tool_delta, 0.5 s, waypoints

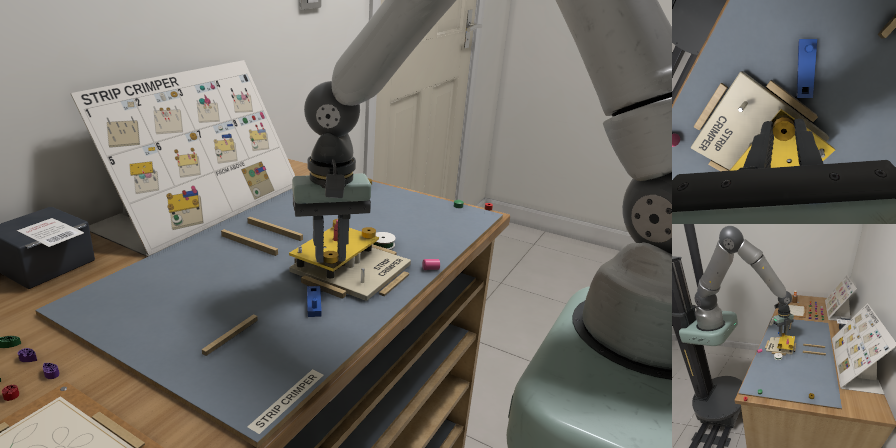R -3 421 791, 0 100 0, -99 0 -15, 23. Base. Camera 486, 1 43 90, 100 -1 0

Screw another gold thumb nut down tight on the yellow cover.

R500500500500500635477
